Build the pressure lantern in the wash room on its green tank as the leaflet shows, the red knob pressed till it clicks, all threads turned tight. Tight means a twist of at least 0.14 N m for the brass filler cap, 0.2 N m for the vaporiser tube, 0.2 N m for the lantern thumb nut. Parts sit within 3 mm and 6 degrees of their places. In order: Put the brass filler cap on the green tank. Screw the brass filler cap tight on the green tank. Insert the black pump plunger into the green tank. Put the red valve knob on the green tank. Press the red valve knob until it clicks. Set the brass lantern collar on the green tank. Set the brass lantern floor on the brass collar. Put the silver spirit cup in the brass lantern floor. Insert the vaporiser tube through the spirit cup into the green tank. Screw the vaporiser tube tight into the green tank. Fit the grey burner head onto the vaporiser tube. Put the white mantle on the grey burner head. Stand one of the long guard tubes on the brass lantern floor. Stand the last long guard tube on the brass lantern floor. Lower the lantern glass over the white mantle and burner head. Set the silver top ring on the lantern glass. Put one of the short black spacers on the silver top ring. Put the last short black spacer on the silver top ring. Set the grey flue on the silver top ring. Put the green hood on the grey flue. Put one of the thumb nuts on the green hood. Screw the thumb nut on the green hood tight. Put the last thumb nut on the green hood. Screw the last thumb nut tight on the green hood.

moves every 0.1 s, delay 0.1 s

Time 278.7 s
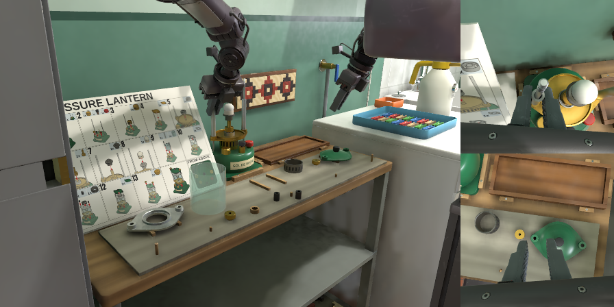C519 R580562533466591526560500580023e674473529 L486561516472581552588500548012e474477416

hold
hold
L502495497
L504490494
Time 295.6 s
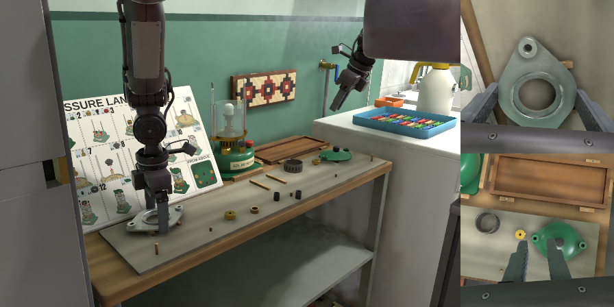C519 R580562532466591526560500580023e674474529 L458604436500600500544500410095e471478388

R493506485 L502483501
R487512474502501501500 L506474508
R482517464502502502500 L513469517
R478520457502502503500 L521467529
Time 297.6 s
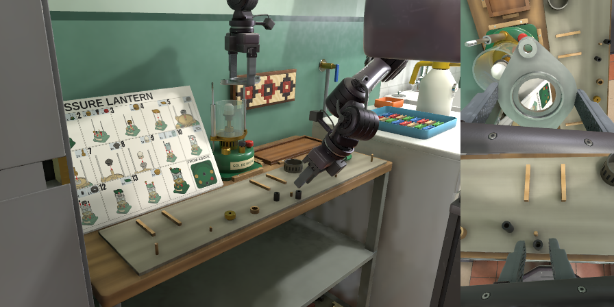C519 R544594465458581541570500572029e608523513 L507537511500600499542500409095e490445440

R500499499 L490496518e513503514
L493499506
L498499500
hold
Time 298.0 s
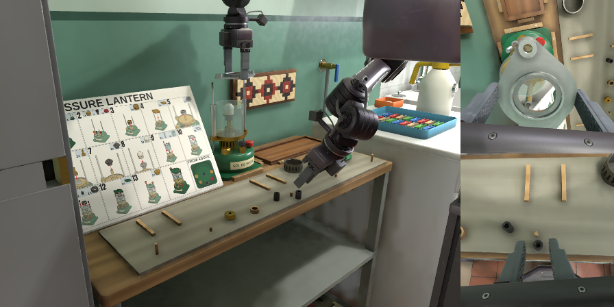C519 R543594465458581541570500572029e608524513 L503535519500600500542500409095e497445447

hold
hold
hold
R501500500
L501500498
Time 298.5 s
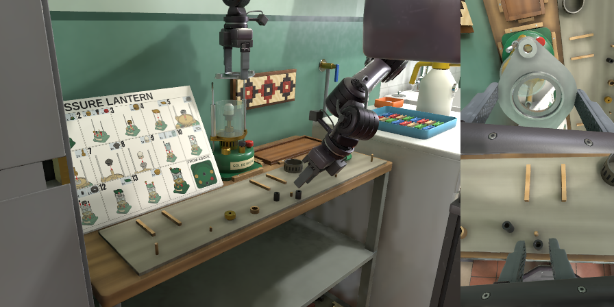C519 R544594465458581541570500572029e608524513 L503535519500600500542500409095e497445447

hold
L501499498
hold
hold
R497504503 L496500504500500499500
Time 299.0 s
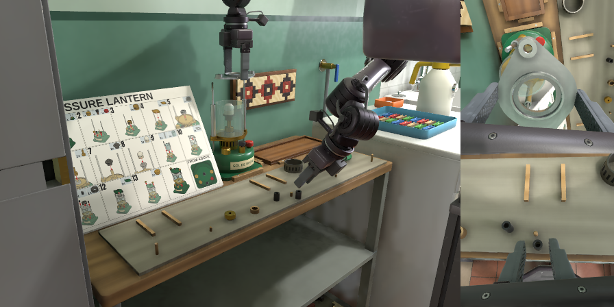C519 R544594466458581541570500572029e608524513 L503536519500600500542500409095e497445447

R493509506 L492502509
R494513506 L490503511500500499500
R498515503 L490502511
R500514500 L495502506
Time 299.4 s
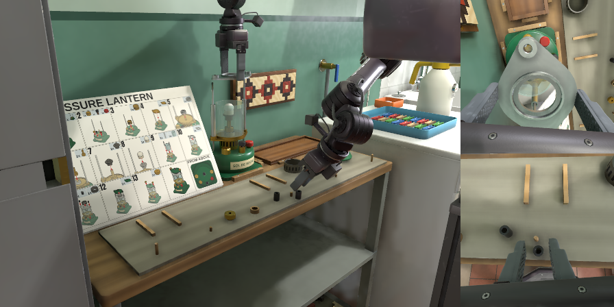C519 R542598468458581541570500572029e604521514 L500537522501600500542499409095e499447449

R501511498500500500482 L500503500501501500500
R501506499 L501506498
L501509498
L501517499
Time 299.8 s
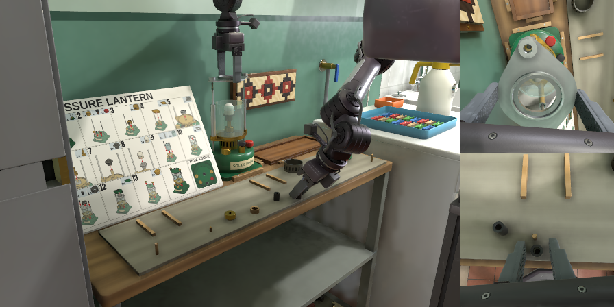C519 R541603468458581541570500572023e600519513 L499539524502600501541500409095e500448451

L501525499
L501528499
L500525499
L501518498
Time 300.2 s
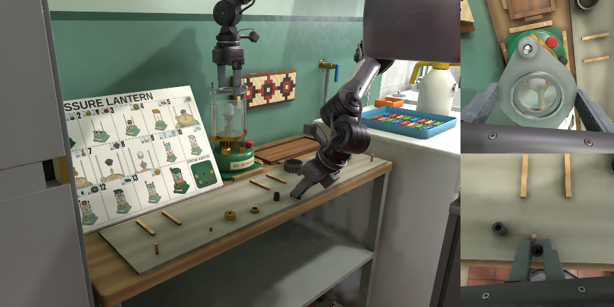C519 R541603468458581541570500572014e600519513 L499547524502600500541499409095e500454452

L501511498
hold
hold
L501500499
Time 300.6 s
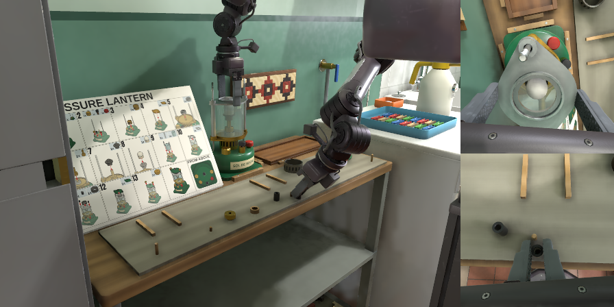C519 R541603468458581541570500572014e600519513 L499555524502600501541500409095e500457453

hold
L501500498500500500513
hold
hold
hold
